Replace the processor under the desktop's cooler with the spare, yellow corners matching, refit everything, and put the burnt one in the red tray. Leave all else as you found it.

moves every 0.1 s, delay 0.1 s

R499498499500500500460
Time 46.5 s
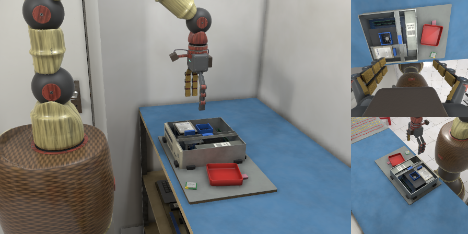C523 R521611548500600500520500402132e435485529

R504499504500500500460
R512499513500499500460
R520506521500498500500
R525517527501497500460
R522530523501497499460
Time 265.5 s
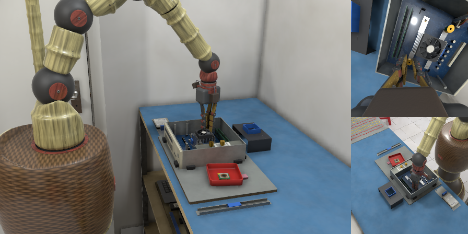C523 R535657596501600500420501440015e469514558

R499499499500545500500
R499499499500554500500
R499499498500551500510
R499499498500533500505
hold
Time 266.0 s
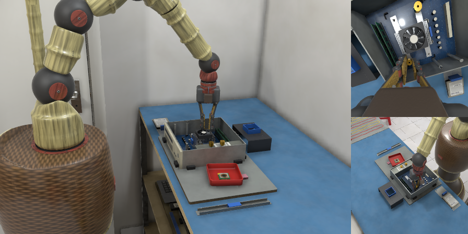C523 R535657596501600500401501512015e469514558

hold
R499498499500496500500
R499498500500477500500
R498498500500460500500
R495497503500469500500
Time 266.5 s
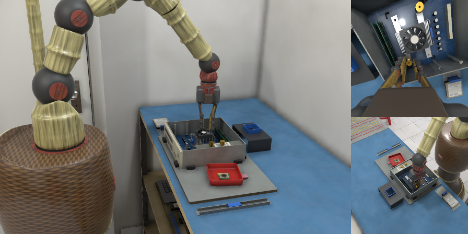C523 R535657596500600500400500494020e469514559

R492496505501487500500
R494497495
R499498482
R505497483
R509498495
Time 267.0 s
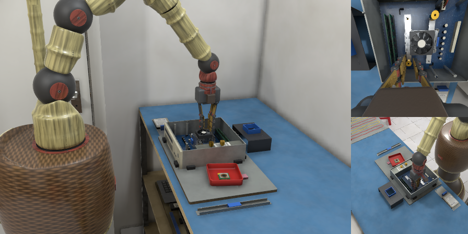C523 R535657594501600501403502474021e468513557

R505498511499501500500
R498498522
R492498518
R489498504
R493498485
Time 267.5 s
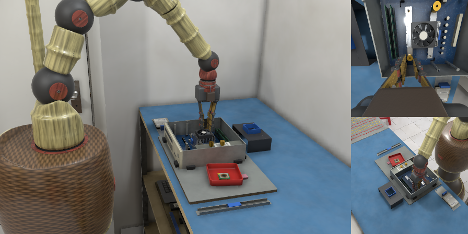C523 R534657600501600500403500475020e469515560

R500498474
R506499479
R510499494
R505499512
R497499523
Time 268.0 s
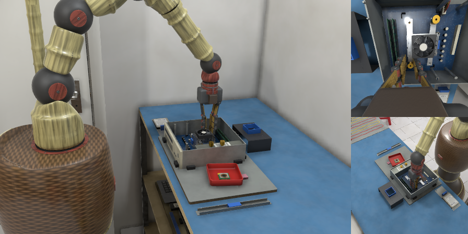C523 R537657594500600500403500475021e469514557

R492498519
R489498504
R493498484
R500498473
R506498479
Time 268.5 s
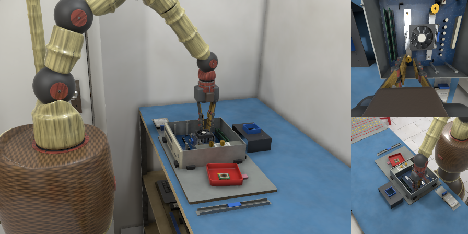C523 R534657597502600500403502474021e468513559

R509499495
R505499513
R497499523
R492498519
R489498504
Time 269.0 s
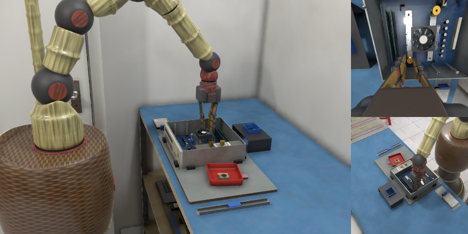C523 R535657599500600500403500475020e470515560

R493498484
R500497473
R506498479
R509499495
R505499513
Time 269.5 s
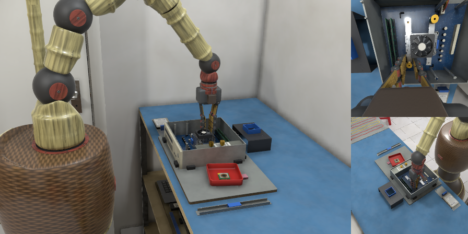C523 R536657593501600501403501475020e468513557

R498498523
R492497518
R489497504
R493498485
R500498474
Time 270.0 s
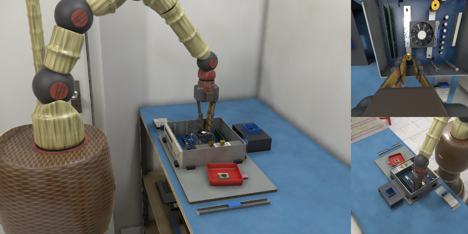C523 R534657599501600500403501475021e468514560

R506499479
R509499494
R505499513
R498498524
R492498519
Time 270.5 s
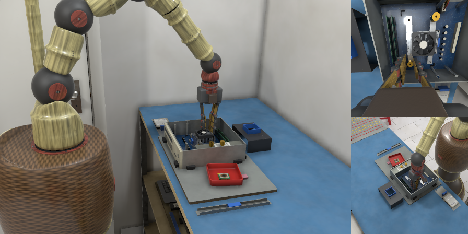C523 R536657596500600500403500475021e470515558

R489498504
R492498484
R500497473
R506498479
R510498494
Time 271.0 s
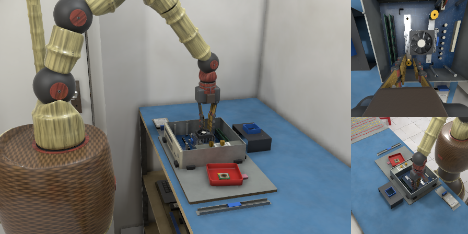C523 R535657594502600501403502475021e468513557

R505499513
R497498523
R492498519
R489498504
R492498484
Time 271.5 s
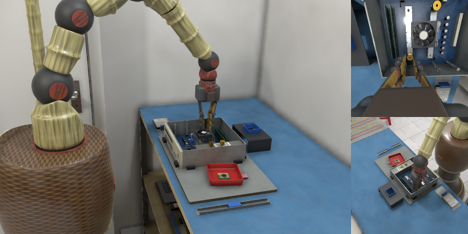C523 R534657600501600500403500475020e469515560

R500498473
R506498479
R509498494
R505499513
R498499524
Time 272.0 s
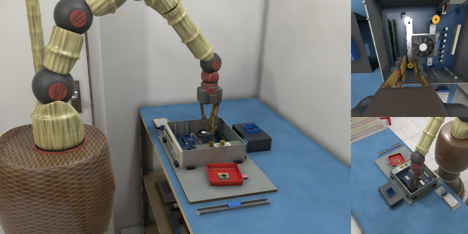C523 R536657594501600500403501475021e469514557

R492498519
R489498504
R493498485
R500498474
R506498479
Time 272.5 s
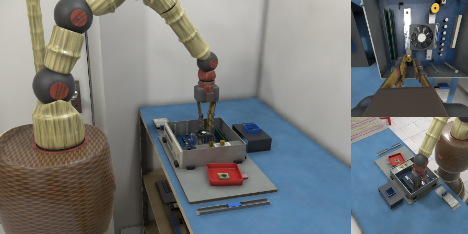C523 R534657597502600501403502474021e468513559

R510498493
R505499511
R499499522500499500500
R498498514501492499500
R498498497501484499487
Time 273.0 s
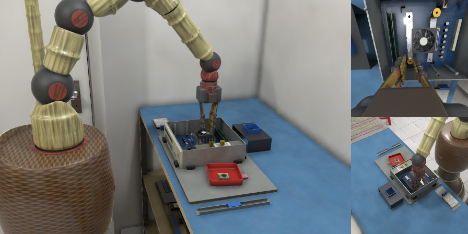C523 R535657598500600500404500473021e470515559

R499498491501475499500
R500498493501471499500
R499497497500481500500
R498497499500493500500
hold
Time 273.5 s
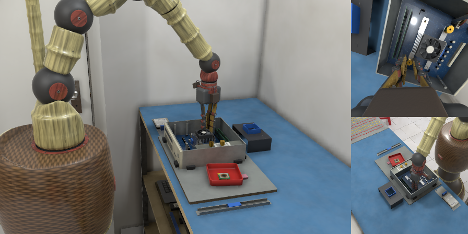C523 R535657596500600500420500440017e469514558

hold
hold
hold
R499498500500515500500
R499498500500530500500
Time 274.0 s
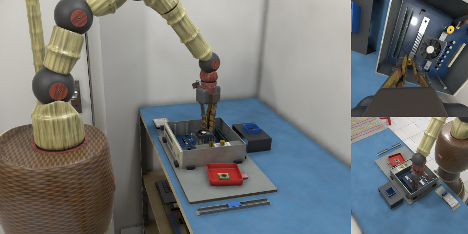C523 R535657596501600500419501441015e469514558

R500498499501537500500
R500498499501536500500
R500498499500527500500
R500498499500518500500
R500498499500514499500
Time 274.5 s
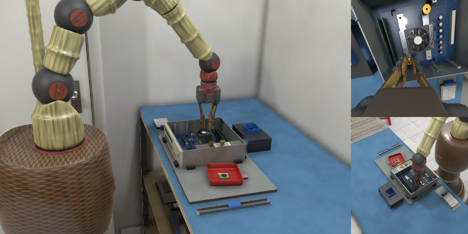C523 R535657596500600500400500493015e469514558

R499498499500496500500
hold
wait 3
R499498498500499500511
hold
hold
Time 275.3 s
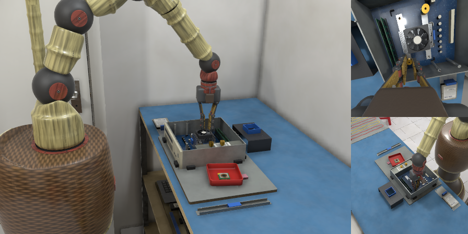C523 R535657596500600500400500493015e469514558

hold
hold
hold
hold
hold
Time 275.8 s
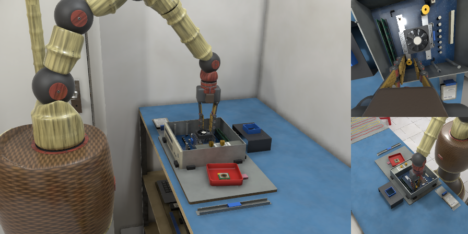C523 R535657596500600500400500492026e469514558

R500496500
R499491499
R499484499
R499479499
R500474497
R501469492
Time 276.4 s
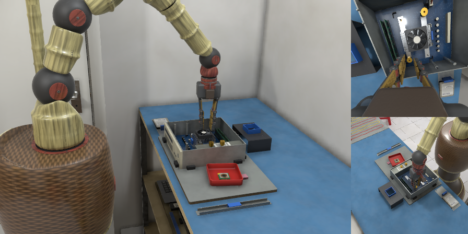C523 R535651596500600500400500492026e467511557

R503466483500498500500
R506470469500496500500
R509478458500496500500
R510487453500495500500
R511493452500494500500
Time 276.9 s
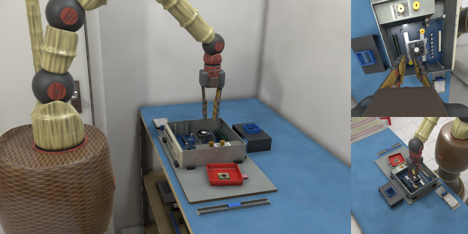C523 R538637584501600500401501488026e462503548

R510498451500494500500
R510502452500495500500
R509505454499495500500
R508508460499496499500
R506513472499497499500
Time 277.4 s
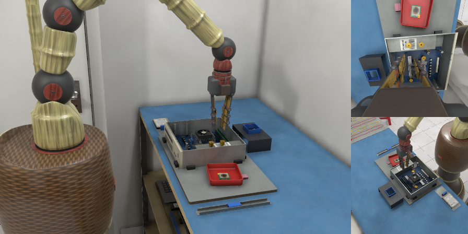C523 R544637559500600501403500478026e464502537

R503513484
R501507493499499500500
hold
hold
hold
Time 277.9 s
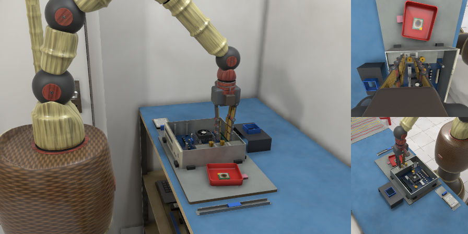C523 R546642551500600500403500475026e467504534

hold
R499506499
R499513499
R499514499
R499510499501501499500
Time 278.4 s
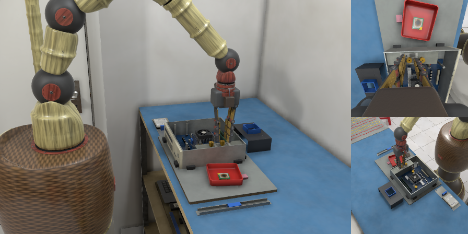C523 R546645551500600500403500475026e468506535

R499504499
hold
hold
R499498499500500500484
hold
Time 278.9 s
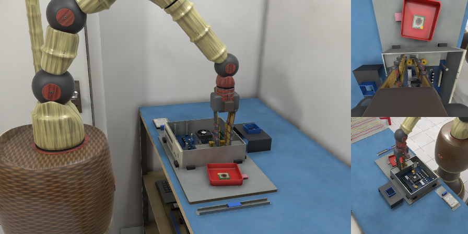C523 R546648551501600501403501475026e469507535

hold
hold
hold
hold
hold
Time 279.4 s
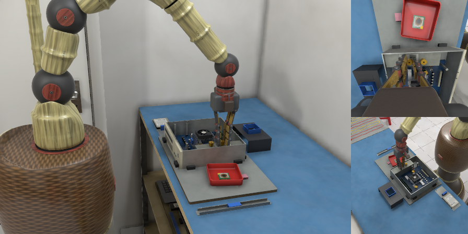C523 R546648551501600501403501475016e469507535

R499499499500500500494
hold
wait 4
R499495499
R499489500500499500500
R499479503500496500500
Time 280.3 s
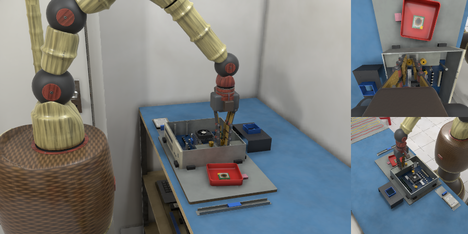C523 R546647551501600501403501475015e469507535

R497473508500493500500
R496477514500489500500
R495485519500486500500
R495493521500484500500
R496498521500484500500
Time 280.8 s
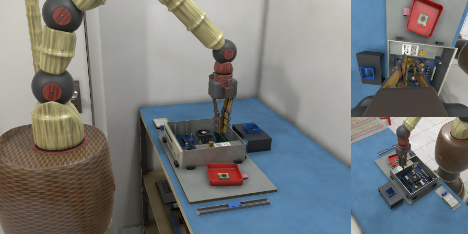C523 R544637558501600500409501458015e464502537

R495507519500485501500
R495515516501487500500
R496523510501491500500
R498526504
R499522500
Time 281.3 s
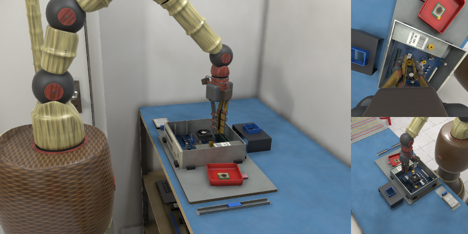C523 R543645567501600500421501438015e466505542

R499514499
R499507498
R498505498
R499502499500499500500
R499500499
